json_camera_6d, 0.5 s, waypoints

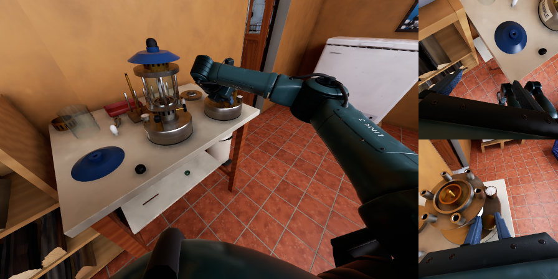R 76 -166 591, 46 18 87, 77 41 -49, 29. L -436 82 212, 1 42 91, 100 2 -2, 110. Base. Camera 346, 0 -77 -64
{"right": {"position": [0.076, -0.166, 0.591], "rotation": [0.444, -0.895, -0.045, 0.771, 0.408, -0.490], "gripper": 0.029}, "left": {"position": [-0.436, 0.082, 0.212], "rotation": [0.027, -0.905, 0.424, 1.000, 0.020, -0.021], "gripper": 0.110}, "base": [0.000, 0.000, 0.000]}

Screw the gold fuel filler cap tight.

{"right": {"position": [0.075, -0.165, 0.591], "rotation": [0.449, -0.893, -0.042, 0.765, 0.408, -0.498], "gripper": 0.040}, "left": {"position": [-0.436, 0.082, 0.212], "rotation": [0.027, -0.905, 0.424, 1.000, 0.019, -0.022], "gripper": 0.110}, "base": [0.000, 0.000, 0.000]}
